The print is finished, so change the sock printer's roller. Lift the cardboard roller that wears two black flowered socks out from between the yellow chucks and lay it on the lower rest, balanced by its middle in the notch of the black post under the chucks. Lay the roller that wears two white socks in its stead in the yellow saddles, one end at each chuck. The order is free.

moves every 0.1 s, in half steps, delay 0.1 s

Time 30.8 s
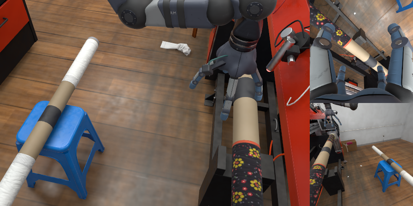C549 R550627376500600500521500598150t500414647i586500647m500586647r414500647e491585400

hold
R501502502
R504512512499504496500
R507528527499512488500
R511544544496518481500
R511554558496524473500
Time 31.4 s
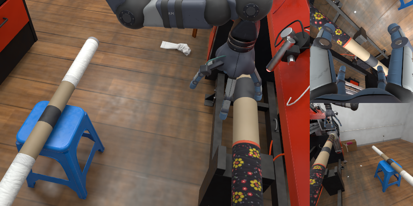C549 R551632380506600499526499597150t500414647i586500647m500586647r414500647e486588404

R506558569499530467500
R498556572501536463500
R488548571503538459500
R475536566507538457500
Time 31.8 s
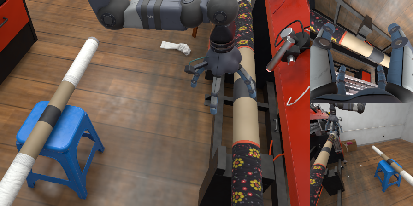C549 R553643394528596494547491588150t500414647i586500647m500586647r414500647e468596413

R465522558508538455500
R461506546511536456500
R458494531513532459500
R459486518511526463500
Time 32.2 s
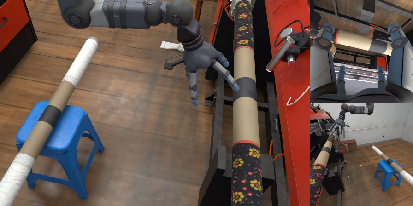C549 R546647404555583489563468571150t500414647i586500647m500586647r414500647e443598417

R464482511510520469500
R473482507509514477500
R483488504505508487500
hold
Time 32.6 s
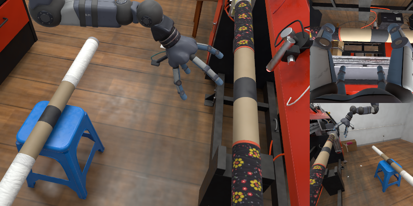C549 R540643407568572486564451560150t500414647i586500647m500586647r414500647e430597415

hold
R500500500500500500500
hold
hold
R500508500e500506500
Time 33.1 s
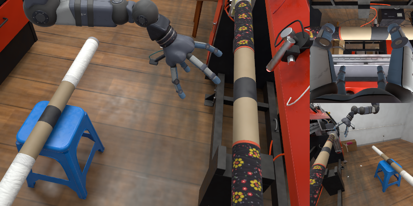C549 R539642407569571486563450559150t500414647i586500647m500586647r414500647e430597415

R500520500e500520500
R500536500e500536500
R500548500e500544500
R500554500e500544500
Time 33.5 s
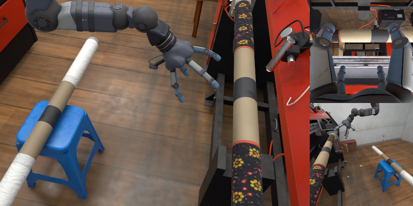C549 R539650407569571486564450559150t500414647i586500647m500586647r414500647e430603415

R500546500e500542500
R500542500e500542500
R500542500e500542500
R500542500e500542500
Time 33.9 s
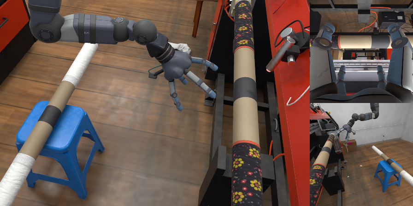C549 R539660407569571486563450559150t500414647i586500647m500586647r414500647e430612415

R500534500e500542500
R500522500e500536500
hold
hold
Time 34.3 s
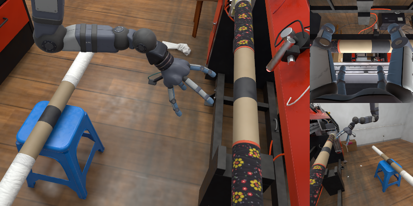C549 R539665407569571486563450559150t500414647i586500647m500586647r414500647e430619415

hold
R500502500
hold
B501502500
B507509500
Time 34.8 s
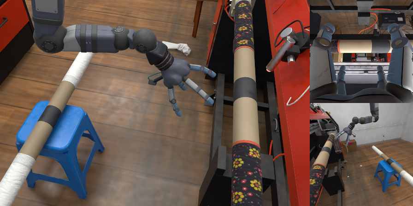C549 R539665407569571486563450559150t500414647i586500647m500586647r414500647e430619415

B517520500
B527531500
B533540500
B537545501
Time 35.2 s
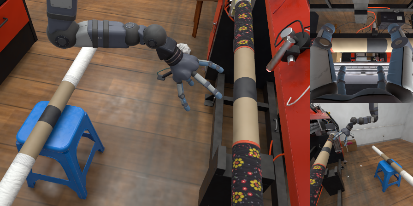C549 R551665416569571486563450559150t500414647i586500647m500586647r414500647e442619425

B538545501
B536542500
B530537500
B523528500
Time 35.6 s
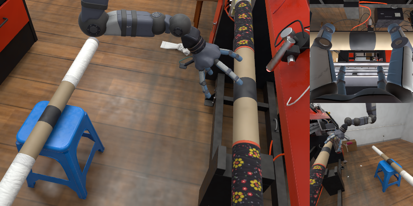C549 R570665431569571486563450559150t500414647i586500647m500586647r414500647e461619439

B513516500
hold
hold
hold
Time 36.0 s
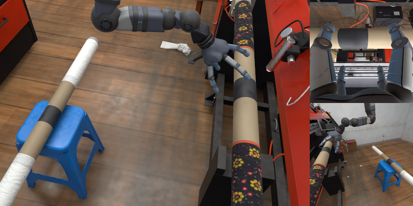C549 R574665435569571486563450559150t500414647i586500647m500586647r414500647e465619443

hold
hold
R503502505
R509506513
R519514524
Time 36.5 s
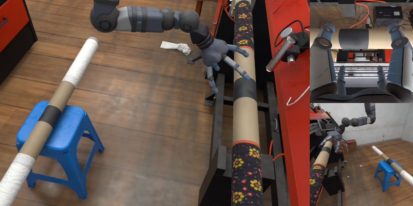C549 R575665435569571486563450559150t500414647i586500647m500586647r414500647e466619442

R527520532
R538526544
R545532554
R551534560
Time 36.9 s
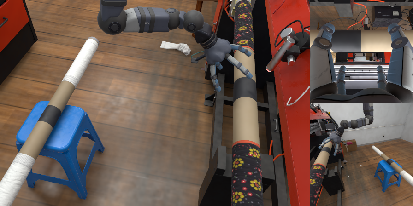C549 R581670443569571486563450559150t500414647i586500647m500586647r414500647e475620442

R550536555
R550542541
R549546522
R548544506
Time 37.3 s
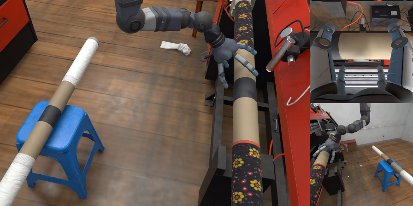C549 R592678453569571485563450559150t500414647i586500647m500586647r414500647e489621447

R542542498
R533534494
R524526493
R518518495
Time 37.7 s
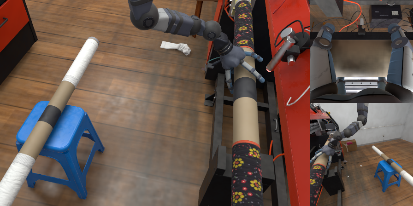C549 R600687453569571485563450559150t500414647i586500647m500586647r414500647e497619450

R512512496
R506506498
hold
hold
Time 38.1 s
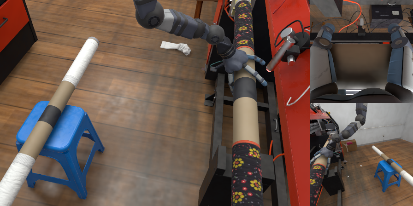C549 R603689452569571486563450559150t500414647i586500647m500586647r414500647e500619450

hold
Rt500503500i497500500m500497500r503500500
Rt500507500i493500500m500493500r507500500
Rt500510500i491500500m500491500r509500500
Rt500510500i490500500m500490500r510500500
Rt500509500i490500500m500490500r510500500
Rt500507500i489500500m500489500r511500500
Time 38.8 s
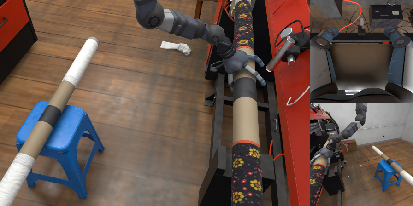C549 R603689452569571486563450559132t500426647i574500647m500574647r426500647e500619450

Rt500505500i489500500m500489500r511500500
Rt500505500i489500500m500489500r511500500
Rt500506500i489500500m500489500r511500500
Rt500507500i502500500m500489500r511500500
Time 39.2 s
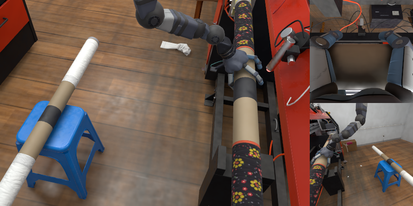C549 R603689452569571486563450559111t500434647i561500647m500561647r439500647e500619450

Rt500502500m500489500r511500500
Rt500503500i489500499m500493499r507500499
Rt500517499i465500494m501478496r522499496
Rt500531497i450500487m502463490r537499490
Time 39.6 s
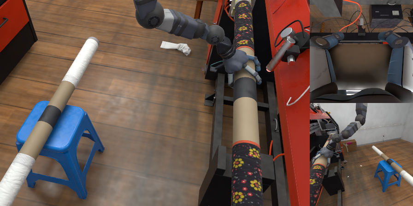C549 R603689452569571486563450559100t500436647i557499647m499552646r448501646e500619450

R501500502t500533495m503461488r540497488
Ri471507493m506466490r534493490
Rt500525496i477511495m509471492r528488492
Ri477512495m510473493r527486493
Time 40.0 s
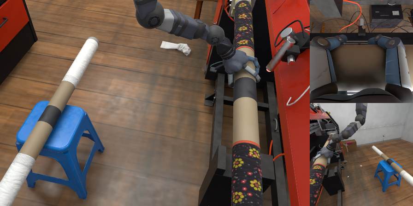C549 R603689452569571486564450559080t500445646i539493643m494541642r459506642e500619450

Ri476513494m511473493r527485493
R501496502i476514494r527483493
R501492502497500499500
R501484502496500501500i476516494m513473494r527481493
R501474502491500501500r527480492
R502462499489500502500i476517493m514473493r527479492
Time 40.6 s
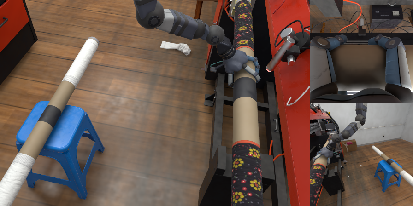C549 R602688452569571485564450559081t500444646i539494643m494541643r459505643e499619450

R503452498489500502500
R499438496i476517493m516473493r527478491
R502432499i476518493m517473493r527477491
R504436499m518474493r527476491
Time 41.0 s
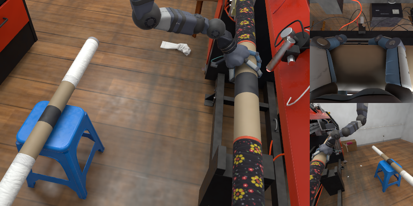C549 R602679452569571485563450559081t500444646i539494643m494541643r458504643e496620449

R504450499
R504462499i476520493m519474493r527474491
R505474497
R505482497t499526496i476521493m520474493
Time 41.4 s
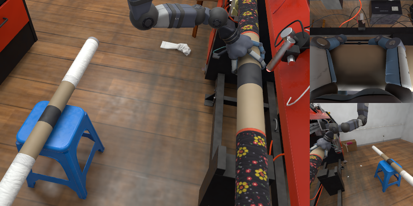C549 R602670452569571486563450559081t500444646i539494643m494541643r458503643e495620449

hold
Rt499526496m522474493r528474490
hold
hold
R499494498t499526496i476522492m523473492
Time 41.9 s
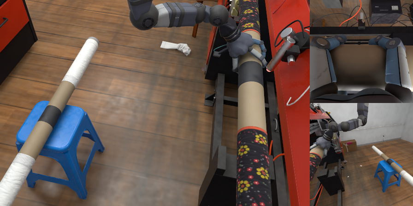C549 R602669452570570486563449559081t500444646i539495643m494541643r458503643e495620449

R492494498
R481496501t499526496i476523493m525473492
R471498503
R457498505
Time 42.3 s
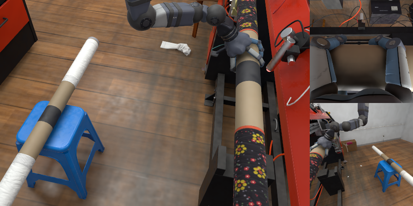C549 R598669453570570486563449559081t500444646i539495643m494541643r458503643e491620448

R449498506t499526496i475524492m526473491
R440498508488500504500
R436498510t499526496i474525491m528473491
R438502509
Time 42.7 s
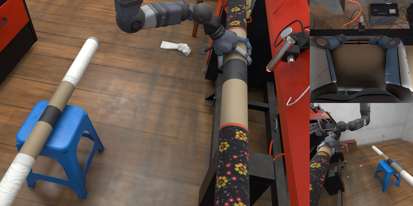C549 R585669456570570486563449559082t500444646i540495643m494541643r458503643e482621444

R447504508
R459512504489500505500
R470520502t499526496i475526491
R483528500t499526496m528472491
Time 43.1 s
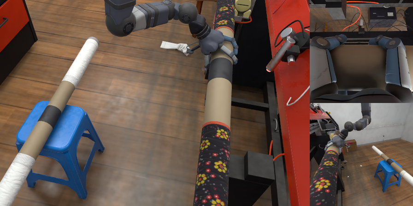C549 R575672458570570486563449558082t500444646i540495643m494541643r458503643e476620439

R491528497485498506500t499526495
R498520497483498507500t499526495i475527491m528472490
R502510496t500526497i472504492m506469491r532497491
R505502497
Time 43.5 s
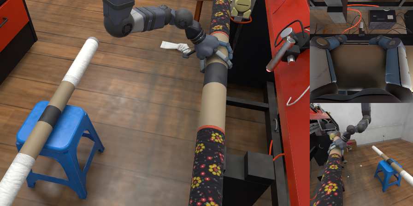C549 R573677458569571486563450559081t500444646i539495643m494541643r458504643e476620439

R502498496
Ri475509493m509473493r529492492
R502496496486500505500i476511493r528489491
R504496495485500506500
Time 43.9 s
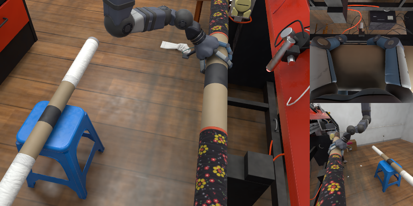C549 R573678458569571485563450560078t500444646i536492642m491538642r461508643e476620439

R503496498485500506500m511474494r528487492
R503496498485500506500i477512494
Rr527486492
hold
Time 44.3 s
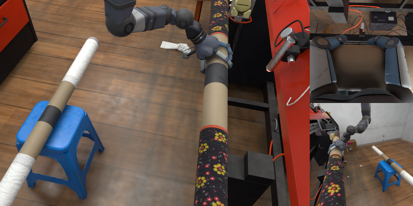C549 R573678458569571484564452560078t500444646i536492642m491538642r461507643e477620439

Rt500526496i477513494m512474494r527484492
hold
R504496495486500505500i477514494m513474494r528483492
R506496491
Ri477515493m514474493r528482491
hold
